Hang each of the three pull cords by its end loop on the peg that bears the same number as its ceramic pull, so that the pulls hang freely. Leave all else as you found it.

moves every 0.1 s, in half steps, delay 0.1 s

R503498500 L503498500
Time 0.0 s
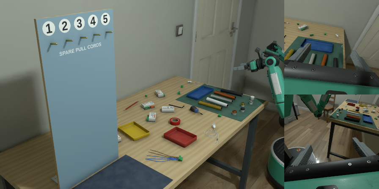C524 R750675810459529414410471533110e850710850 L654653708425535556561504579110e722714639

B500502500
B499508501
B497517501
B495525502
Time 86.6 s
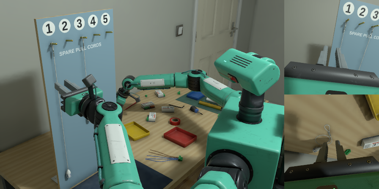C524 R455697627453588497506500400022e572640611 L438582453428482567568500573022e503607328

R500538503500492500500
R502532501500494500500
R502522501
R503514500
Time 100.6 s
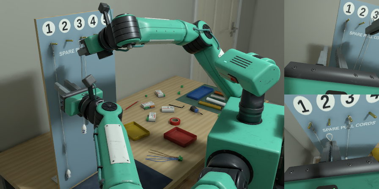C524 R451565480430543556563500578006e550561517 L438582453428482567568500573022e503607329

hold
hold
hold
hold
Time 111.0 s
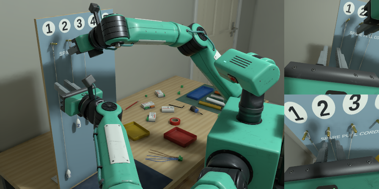C524 R445566486430543556563500578022e549562520 L438582453428482567568500573022e503607329

R582504476e538472513
R587506487
R591506495
R588508496
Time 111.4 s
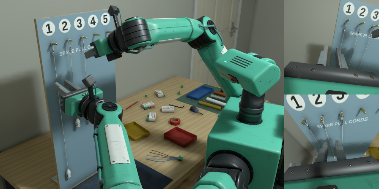C524 R462567481429543556562500578022e558555524 L438582453428482567568500573022e503607329

R570506497
R547502497
R523500499
hold
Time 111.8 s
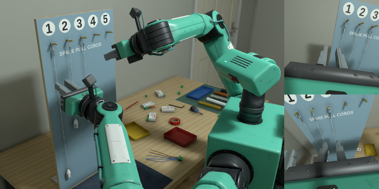C524 R474568480429543556562500578022e563553528 L438582453428482567568500573022e503607329

hold
hold
hold
hold
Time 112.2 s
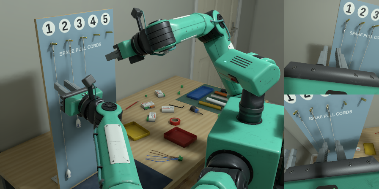C524 R474568480430543556563500578022e563553528 L438582453428482567568500573022e503607329

hold
hold
hold
hold
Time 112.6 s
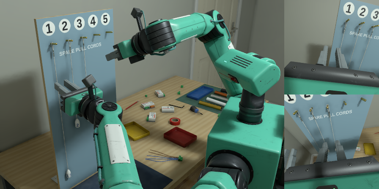C524 R474568480430543556563500578022e563553528 L438582453428482567568500573022e503607329

hold
hold
hold
hold
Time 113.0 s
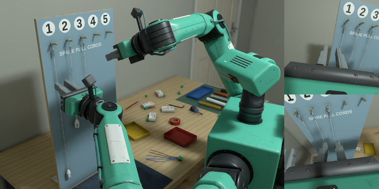C524 R474568480430543556563500578022e563553528 L438582453428482567568500573022e503607329

hold
hold
hold
hold
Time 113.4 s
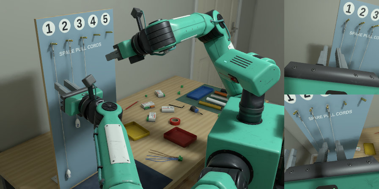C524 R474568480430543556563500578022e563553528 L438582453428482567568500573022e503607329

hold
hold
hold
hold
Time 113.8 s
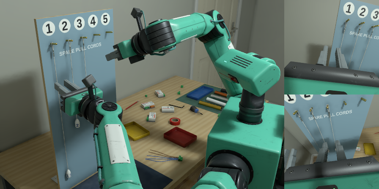C524 R474568480430543556563500578022e563553528 L438582453428482567568500573022e503607329

hold
hold
hold
hold
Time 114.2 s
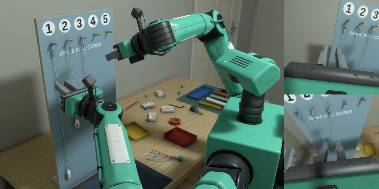C524 R474568480430543556563500578022e563553528 L438582453428482567568500573022e503607329

hold
hold
hold
hold
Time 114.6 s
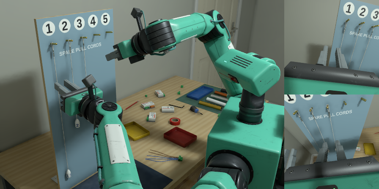C524 R474568480430543556563500578022e563553528 L438582453428482567568500573022e503607329

done
